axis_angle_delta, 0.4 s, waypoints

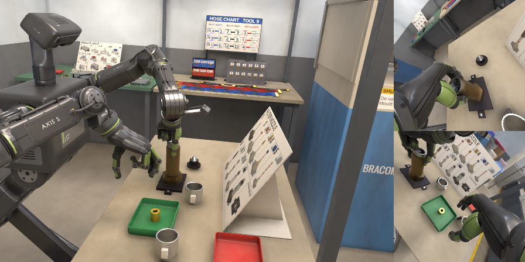R 374 -230 177, 0 0 -100, 92 38 0, 69, tips 15 5 124, 24 88 125, 7 89 125, -10 40 66, -21 39 60. L 430 40 130, 0 0 -100, 25 -97 0, 41, tips 15 -18 124, 24 -74 125, 5 -74 125, -11 -42 56, -22 -42 51. Base. Camera 581 -942 572, -7 94 -35, 99 10 6

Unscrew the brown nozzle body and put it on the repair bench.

right position: 0.1 0.0 0.0; gripper: 6.9; thumb: 0.0 0.0 0.0; index: 0.0 0.0 0.0; middle: 0.0 0.0 0.0; ring: 0.0 0.0 0.0; little: 0.0 0.0 -0.1
left position: 0.1 0.1 0.0; rotation: 0.03 0.01 -1.00 7.8; gripper: 5.8; thumb: 0.1 0.8 0.0; index: 0.0 -0.7 0.0; middle: 0.1 -1.0 0.0; ring: 0.1 0.2 0.5; little: 0.1 0.1 0.4
base: 0.0 0.0 0.0
